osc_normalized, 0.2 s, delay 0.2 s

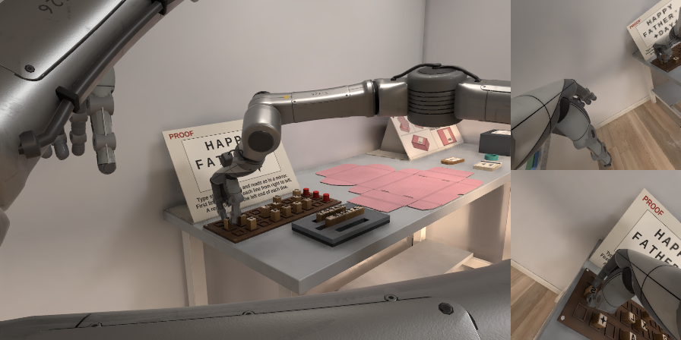R 821 -32 35, 0 0 -100, 100 -5 0, 7, tips 16 33 134, 17 67 136, 7 46 80, -11 43 71. L 585 336 280, 0 0 -100, -100 0 0, 104, tips 9 10 133, 25 -112 135, 6 -113 135, -11 -113 131. Base. Camera 142 495 364, 72 -65 -25, -68 -73 -5

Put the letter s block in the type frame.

[0.000, 0.000, 0.000, 0.000, 0.000, 0.000, 1.00, 0.001, 0.052, -0.017, 0.010, -0.052, -0.023, 0.000, 0.007, -0.010, 0.000, 0.002, -0.008, 0.000, 0.000, 0.000, 0.000, 0.000, 0.000, -1.00, 0.000, 0.000, 0.000, 0.000, 0.000, 0.000, 0.000, 0.000, 0.000, 0.000, 0.000, 0.000, 0.000, 0.000, 0.000]
